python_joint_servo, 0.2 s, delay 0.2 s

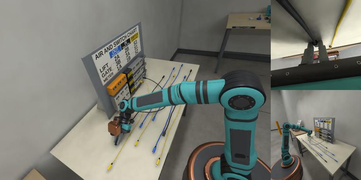R joints 4 11 111 56 65 -112, 743 114 15, 14 74 -66, -98 19 0, 14. Camera 409 413 756, 34 -68 -65, -93 -34 -13
arm.servo_j([0.078, 0.194, 1.930, 0.972, 1.141, -1.950])
arm.gripper.move(0.014)

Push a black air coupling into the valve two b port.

arm.servo_j([0.111, 0.126, 1.925, 0.972, 1.103, -1.821])
arm.gripper.move(0.000)
